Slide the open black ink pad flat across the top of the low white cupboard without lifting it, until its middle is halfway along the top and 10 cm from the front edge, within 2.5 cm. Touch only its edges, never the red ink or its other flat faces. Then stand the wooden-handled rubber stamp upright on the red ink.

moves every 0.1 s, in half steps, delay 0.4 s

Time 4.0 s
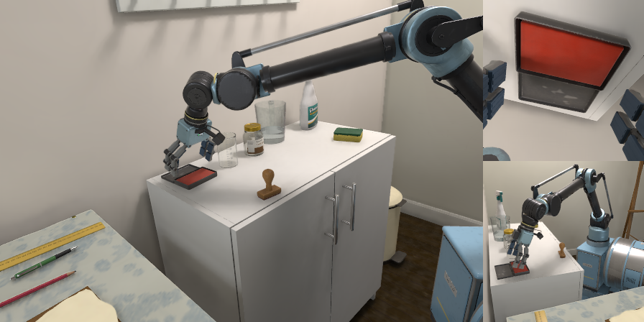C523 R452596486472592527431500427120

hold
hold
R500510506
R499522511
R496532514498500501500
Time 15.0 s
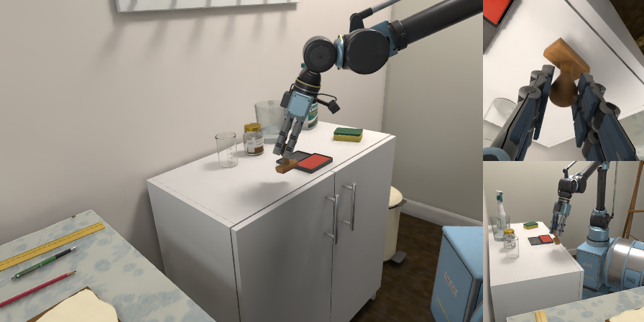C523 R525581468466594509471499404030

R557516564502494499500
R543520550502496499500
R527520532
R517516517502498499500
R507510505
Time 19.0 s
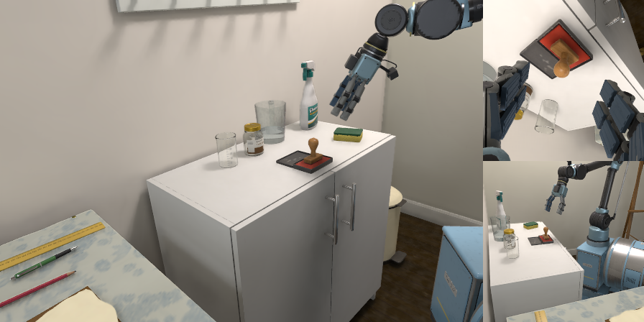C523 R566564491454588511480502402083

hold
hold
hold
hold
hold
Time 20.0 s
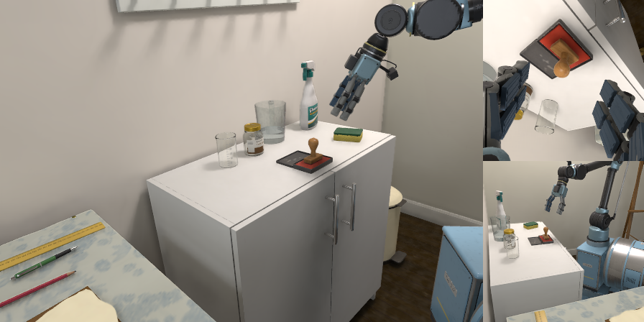C523 R566564491454588511480502402083

hold
hold
hold
hold
hold
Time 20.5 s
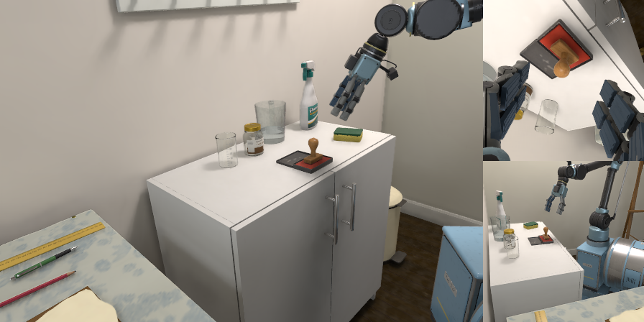C523 R566564491454588511480502402083

done
